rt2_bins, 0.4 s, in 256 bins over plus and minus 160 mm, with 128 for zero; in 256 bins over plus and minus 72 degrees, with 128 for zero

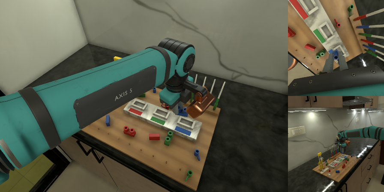R 670 -390 126, 9 -12 -99, 82 -55 14, 17. Camera 286 -381 587, 66 19 -72, 22 -97 -6

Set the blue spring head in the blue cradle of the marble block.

0 131 119 105 128 128 121 255
